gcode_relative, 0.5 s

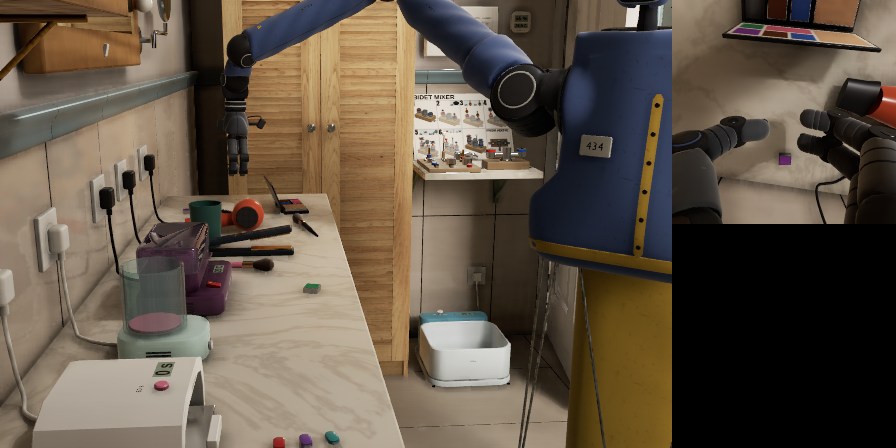R 181 -1054 103, 4 0 -100, 61 79 2, 31, tips 0 -27 159, 15 26 160, -15 26 160. Base. Camera 1595 425 441, -76 -60 -23, -62 78 0

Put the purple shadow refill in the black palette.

G91 G1 X88.6 Y-53.5 Z-40.2 A-1.5 B-0.2 C0.9 S30.9
